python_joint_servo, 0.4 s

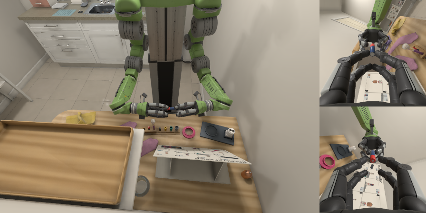R joints 13 -36 96 29 126 -116 -33, 478 -32 1086, 14 99 -5, 34 0 94, 25, tips 18 -21 146, 18 21 147, -18 20 147, -18 -21 146. L joints 13 -33 86 40 127 -115 -29, 479 30 1084, 15 -99 -3, -35 -2 -94, 8, tips 18 11 146, 18 -13 146, -18 -6 144, -18 5 143. Torso joints 743. Base. Camera 895 -57 1706, -59 -1 -81, 3 100 -3
right.servo_j([0.225, -0.626, 1.681, 0.502, 2.192, -2.026, -0.569])
right.gripper.move(0.025)
right.move_thumb(0.018, -0.021, 0.146)
right.move_index(0.018, 0.021, 0.147)
right.move_middle(-0.018, 0.020, 0.147)
right.move_ring(-0.018, -0.021, 0.146)
left.servo_j([0.219, -0.581, 1.498, 0.701, 2.212, -2.016, -0.498])
left.gripper.move(0.008)
left.move_thumb(0.018, 0.011, 0.146)
left.move_index(0.018, -0.013, 0.146)
left.move_middle(-0.018, -0.006, 0.144)
left.move_ring(-0.018, 0.005, 0.143)
torso.move(0.743)
base.move(0.000, 0.000, 0.000)

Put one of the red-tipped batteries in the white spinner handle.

right.servo_j([0.326, -0.550, 1.646, 0.456, 2.280, -2.179, -0.521])
right.move_thumb(0.018, -0.020, 0.146)
right.move_middle(-0.018, 0.021, 0.147)
right.move_ring(-0.018, -0.020, 0.146)
left.servo_j([0.294, -0.514, 1.492, 0.679, 2.200, -2.158, -0.475])
left.gripper.move(0.000)
left.move_thumb(0.018, -0.003, 0.140)
left.move_index(0.018, 0.005, 0.138)
left.move_middle(-0.018, 0.005, 0.138)
left.move_ring(-0.018, -0.007, 0.137)
